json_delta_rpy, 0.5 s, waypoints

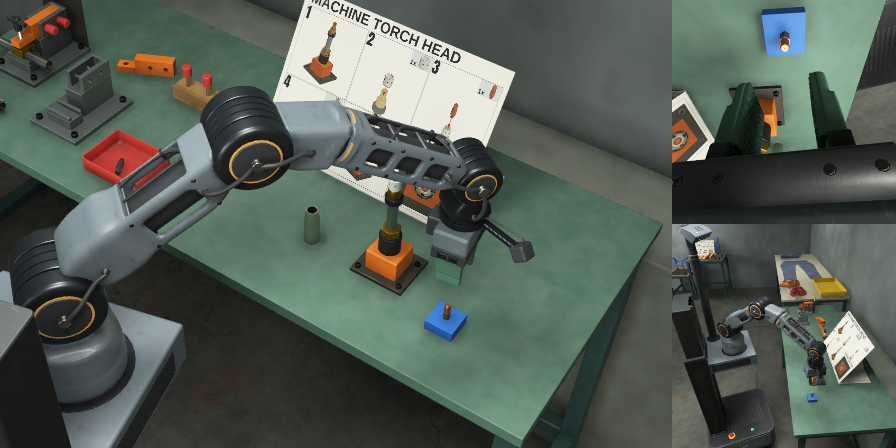R 403 -449 142, 0 0 -100, -99 13 0, 40. Base. Camera -646 -593 1261, 67 21 -71, 33 -94 3

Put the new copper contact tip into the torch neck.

{"arm": {"position": {"x": -0.2, "y": 0.7, "z": -68.8}, "rotation": {"roll": -0.2, "pitch": -0.1, "yaw": -1.2}}, "base": {"forward": 0.2, "left": 0.0, "turn_left": 0.0}}
